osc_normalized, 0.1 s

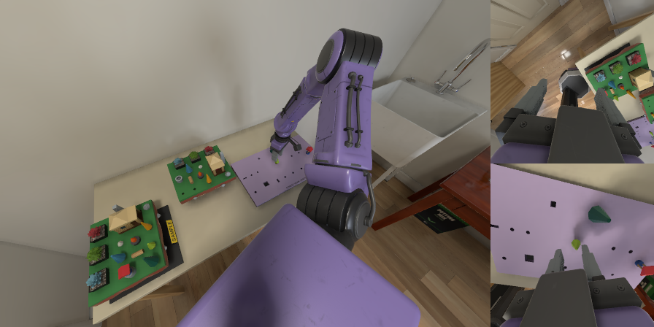R 358 -541 84, 1 0 -100, 11 -99 0, 37. L 400 389 342, 0 0 -100, 50 -87 0, 94. Base. Head -45 53. Camera 102 -54 718, 42 -43 -80, -71 -70 0

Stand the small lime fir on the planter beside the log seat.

[-0.001, -0.009, -0.002, 0.000, 0.000, 0.000, 0.22, 0.000, 0.000, 0.000, 0.000, 0.000, 0.000, -1.00, 0.000, 0.000, 0.000, 0.000, 0.000]
